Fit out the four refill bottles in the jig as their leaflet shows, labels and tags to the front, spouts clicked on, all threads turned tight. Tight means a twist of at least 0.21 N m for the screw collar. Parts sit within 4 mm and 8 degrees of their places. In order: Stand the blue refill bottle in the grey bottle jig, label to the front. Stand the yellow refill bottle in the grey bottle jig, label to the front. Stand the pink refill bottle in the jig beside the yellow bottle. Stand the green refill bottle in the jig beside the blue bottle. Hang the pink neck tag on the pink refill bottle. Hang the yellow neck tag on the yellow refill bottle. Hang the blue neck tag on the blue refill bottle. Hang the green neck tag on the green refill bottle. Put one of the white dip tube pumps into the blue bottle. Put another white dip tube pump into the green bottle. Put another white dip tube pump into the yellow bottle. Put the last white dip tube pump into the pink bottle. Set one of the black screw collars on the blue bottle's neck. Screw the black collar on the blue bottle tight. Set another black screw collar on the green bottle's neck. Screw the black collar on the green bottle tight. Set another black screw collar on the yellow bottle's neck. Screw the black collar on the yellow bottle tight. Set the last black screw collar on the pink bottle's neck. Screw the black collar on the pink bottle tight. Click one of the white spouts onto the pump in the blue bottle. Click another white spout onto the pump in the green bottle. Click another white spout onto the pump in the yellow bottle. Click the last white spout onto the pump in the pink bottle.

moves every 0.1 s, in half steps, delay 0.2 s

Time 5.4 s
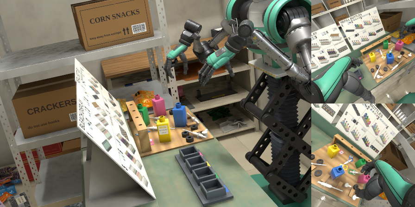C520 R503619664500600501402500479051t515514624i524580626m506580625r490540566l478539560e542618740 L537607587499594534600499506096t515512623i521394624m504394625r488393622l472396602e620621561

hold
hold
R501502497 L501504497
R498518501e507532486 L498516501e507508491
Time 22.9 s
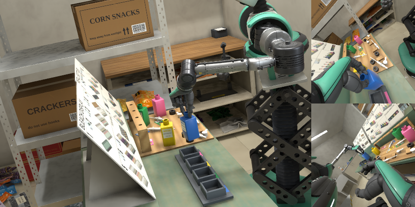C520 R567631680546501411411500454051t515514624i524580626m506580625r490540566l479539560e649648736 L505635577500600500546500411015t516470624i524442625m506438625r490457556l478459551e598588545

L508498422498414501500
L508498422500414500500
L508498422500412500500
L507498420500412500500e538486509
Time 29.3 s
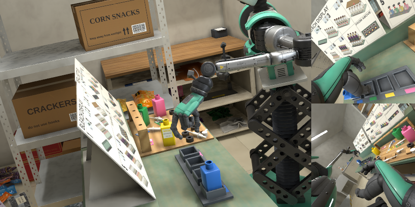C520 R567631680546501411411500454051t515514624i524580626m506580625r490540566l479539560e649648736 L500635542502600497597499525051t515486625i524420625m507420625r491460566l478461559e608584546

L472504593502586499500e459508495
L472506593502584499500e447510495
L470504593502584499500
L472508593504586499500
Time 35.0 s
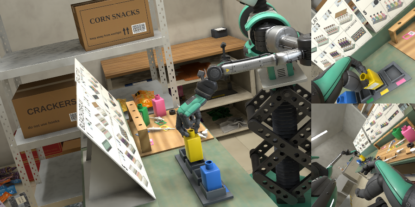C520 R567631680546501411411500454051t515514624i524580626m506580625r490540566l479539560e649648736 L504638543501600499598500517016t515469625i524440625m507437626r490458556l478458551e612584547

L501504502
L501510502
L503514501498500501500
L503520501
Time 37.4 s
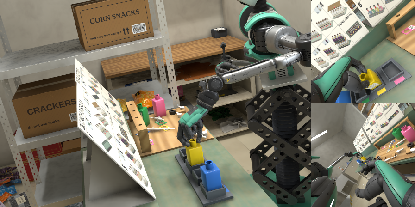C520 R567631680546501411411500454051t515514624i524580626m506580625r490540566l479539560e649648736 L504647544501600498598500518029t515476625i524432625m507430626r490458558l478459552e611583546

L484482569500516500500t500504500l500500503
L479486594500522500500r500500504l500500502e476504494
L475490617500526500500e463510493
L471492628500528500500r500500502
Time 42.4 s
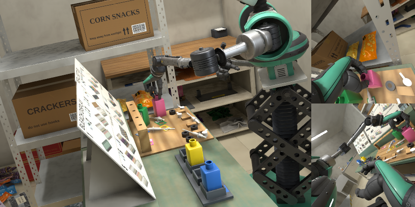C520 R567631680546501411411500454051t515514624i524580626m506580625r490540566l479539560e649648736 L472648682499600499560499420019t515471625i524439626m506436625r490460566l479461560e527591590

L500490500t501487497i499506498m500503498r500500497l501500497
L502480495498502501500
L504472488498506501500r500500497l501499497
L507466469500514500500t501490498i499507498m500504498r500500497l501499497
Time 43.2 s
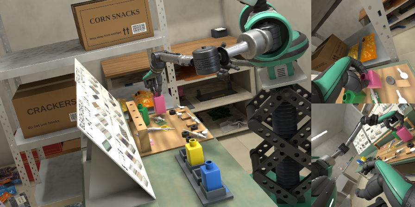C520 R567631680546501411411500454051t515514624i524580626m506580625r490540566l479539560e649648736 L474640675499600499550499414016t514470625i525440625m506437625r491460561l479460555e532588581

L527478373499552498500r500499498l500499498
L528484370499554498500i498508498r499499498
L528488370499554498500
L528494370499554498500
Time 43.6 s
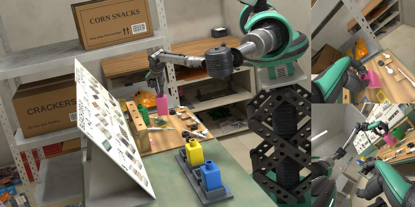C520 R567631680546501411411500454051t515514624i524580626m506580625r490540566l479539560e649648736 L479636654498600499522499403016t515470624i524440626m506437625r491460558l479460552e540589570

L528498369499554496500t503487496r500499499l500499499e535494469
L528500369499554496500e531492475
L528500369499554498500e526492479
L528500369499554498500r500498499
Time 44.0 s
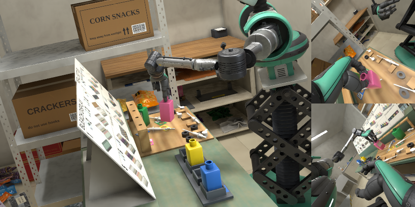C520 R567631680546501411411500454051t515514624i524580626m506580625r490540566l479539560e649648736 L485634628498600500485499401016t515470624i524440626m506437625r490459557l479459551e549589561

L528500369499554498500
L528500370499554496500
L528500369497554497500
L526500382497548499500
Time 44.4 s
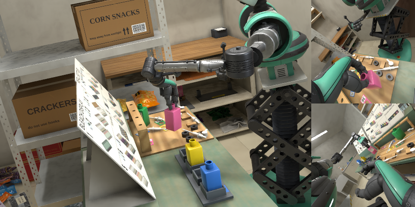C520 R567631680546501411411500454051t515514624i524580626m506580625r490540566l479539560e649648736 L491634602498600501450500413016t515470624i524440626m506437625r490457556l478458551e554588557

L521502406497538499500
L517504424497532499500e501486497
L514504432497530497500e500470500
L515506434497528499500e499462498
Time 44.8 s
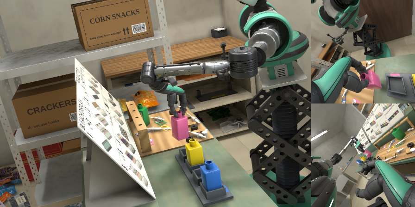C520 R567631680546501411411500454051t515514624i524580626m506580625r490540566l479539560e649648736 L497634578499600502424500436016t516470624i524440626m506437625r490457556l478458551e557587555

L512512439497524499500e500468500
L510514455497516499500t501487497i499509497e500482500
L504512477497510499500
L502508493
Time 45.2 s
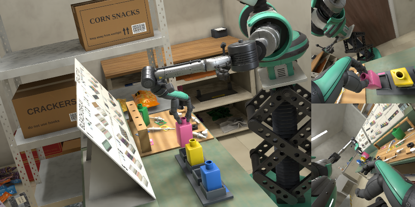C520 R567631680546501411411500454051t515514624i524580626m506580625r490540566l479539560e649648736 L499636566500600501414500449016t516470624i524440626m506437625r490457556l478458551e557582555

hold
L501500502500500500500
hold
hold
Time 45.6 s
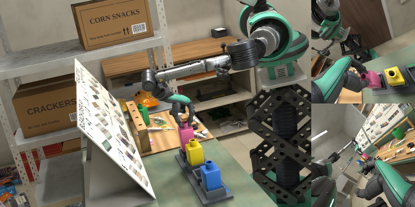C520 R567631680546501411411500454051t515514624i524580626m506580625r490540566l479539560e649648736 L500637563500600500412500453016t515470625i525440626m506437625r490457556l478458551e557581555

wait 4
L498500501499498498500
L498504501497496499500
L498510501497494497500
L500514500497494497500
L500518500497496497500
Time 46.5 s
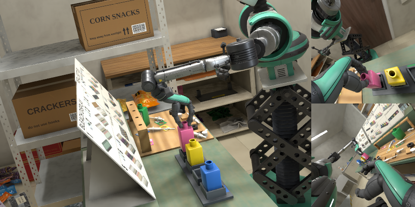C520 R567631680546501411411500454051t515514624i524580626m506580625r490540566l479539560e649648736 L499638564501600500413501451016t515470625i525440626m506437625r490457556l478458551e556581556

L500524500
L500528500
L500526500
L500520500
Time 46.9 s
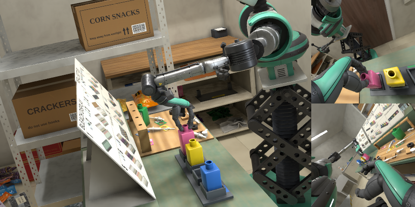C520 R567631680546501411411500454051t515514624i524580626m506580625r490540566l479539560e649648736 L499642563503600498414501449016t515470625i525440626m506437625r490457556l478458551e555582556

L501514502t503487496i498508497m499505498
hold
L500502500
L500500500
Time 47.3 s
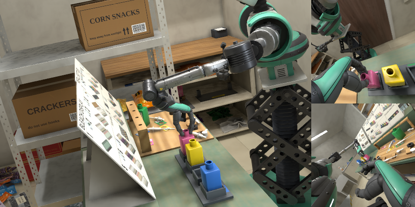C520 R567631680546501411411500454051t515514624i524580626m506580625r490540566l479539560e649648736 L499646564503600498414501449016t515470625i525440626m506437625r490457556l478458551e555583557

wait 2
L500500500t501493498i499504498m500502499
Lt500501500i500501500m500501500
Li500499500m500499500
Lt500501500i500498500m500498500
Lt500501500i500497500m500497500
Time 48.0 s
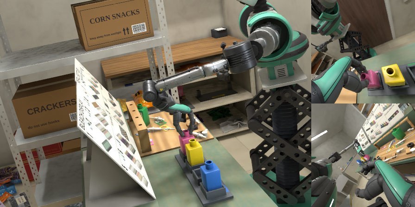C520 R567631680546501411411500454051t515514624i524580626m506580625r490540566l479539560e649648736 L499647564503600498414501449018t515471625i525439626m506437625r490457556l478458551e554583557

Lt500502500i500497500m500497500
L497494503t500508500i500490500m500492500r500502504l500501503
L496488510500496500500t500513500i499485500m500487501
L486482529500492500500t500512500i499486500m500487501r500502507l500502506
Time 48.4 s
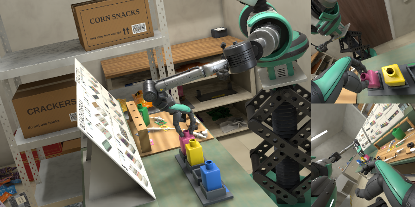C520 R567631680546501411411500454051t515514624i524580626m506580625r490540566l479539560e649648736 L499647564503600498414501449022t515472625i525436626m506434625r490457556l478458551e554583557

L475480551500486500500m501493500
L461482580501476502500l500500503
L451486603501470502500r500500502l501500502e466490528
L444490619501466502500m500499500r500500502e456490537
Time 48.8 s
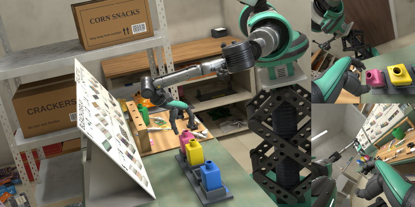C520 R567631680546501411411500454051t515514624i524580626m506580625r490540566l479539560e649648736 L496643571503600498418501443050t515486625i524421626m506421625r490459563l478461557e551582559

L439492628503464501500r500500502e453492544
L437496630503462501500l500500501
L437494630501462504500r500500501l500500501
L437494630501462504500
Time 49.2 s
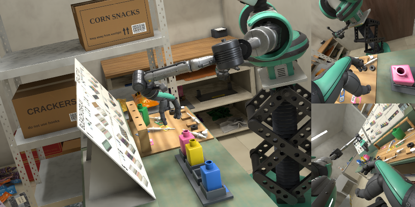C520 R567631680546501411411500454051t515514624i524580626m506580625r490540566l479539560e649648736 L485641591502600498431501428051t515486625i524420626m506420625r490459565l479461558e544581565

L437492628501462504500e457498556
L437492630501462504500e458496562
L437494630501462504500e460496567
L437492630501462504500e464500572
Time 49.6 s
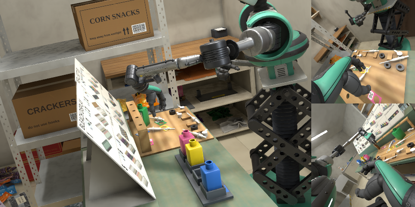C520 R567631680546501411411500454051t515514624i524580626m506580625r490540566l479539560e649648736 L471640620502600499455500411051t515486625i524420626m506420625r490459566l479461559e533581579

L438494626501462504500e466504578
L442494615501466504500e471502580
L451496599501470504500
L464498572500478504500
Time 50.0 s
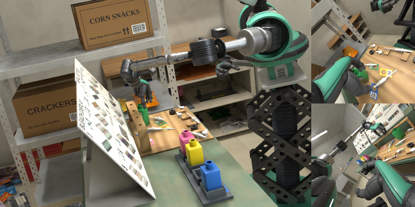C520 R567631680546501411411500454051t515514624i524580626m506580625r490540566l479539560e649648736 L460639643501600500476500403051t515486625i524420626m506420625r490459566l479461559e527581591

L475498546500486504500
L487498522
L495498509501498502500
hold
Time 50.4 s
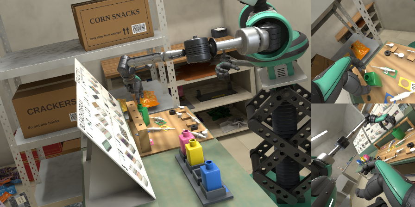C520 R567631680546501411411500454051t515514624i524580626m506580625r490540566l479539560e649648736 L452638659499600500493500400051t515486625i524420626m506420625r490459566l479461559e523582605

hold
hold
L501522497t500495500i500506500m500505500
L501542497
L501550497t500495500i500506500m500505500
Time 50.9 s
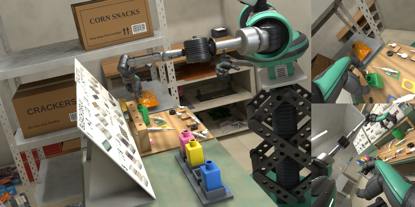C520 R567631680546501411411500454051t515514624i524580626m506580625r490540566l479539560e649648736 L451639660499600500493500400049t515486625i524421626m506421625r490459566l479461559e523583605

L500538500t500495500i500507500m500505500
L500522500t500496500i500507500m500505500
Lt500496500i500507500m500505500
L500500500t500495500i500507499m500505500
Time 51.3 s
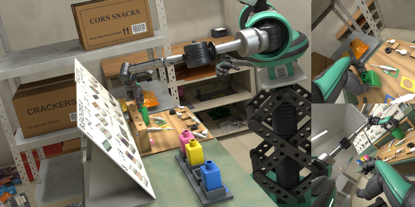C520 R567631680546501411411500454051t515514624i524580626m506580625r490540566l479539560e649648736 L451647659499600500493500400035t515479625i524431626m506428625r490459566l479461559e523587606

Lt500495500i500507499m500505500
Lt500495500i500506500m500505500
Lt500495500i500505500m500505500
Lt500495500i500505500m500505500
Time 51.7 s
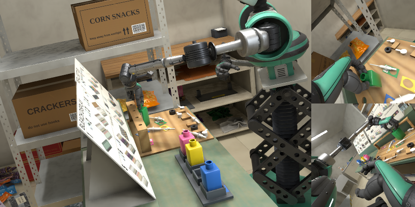C520 R567631680546501411411500454051t515514624i524580626m506580625r490540566l479539560e649648736 L451647659499600500493500400024t515475625i524438625m506433625r490459566l479461559e523587606

Lt500499500i500501500m500505500
Lt500497499i500502499m500501499
Lt500492498i499504499m500502499r500500499
Lt501487496i499506498m500503498r500500497l500500497
